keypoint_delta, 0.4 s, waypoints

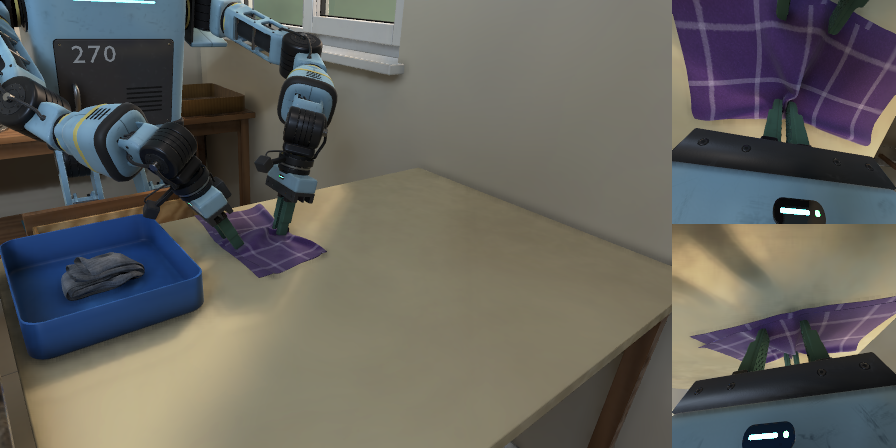R -181 425 830, 40 88 27, -60 2 80, 44. L -91 430 890, -20 97 -14, -59 0 81, 8. Base. Camera 1246, 2 42 91, 100 -5 0

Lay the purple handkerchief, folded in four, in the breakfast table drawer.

R500506500500501499500501499 L500506501503500497497500505 B500500500
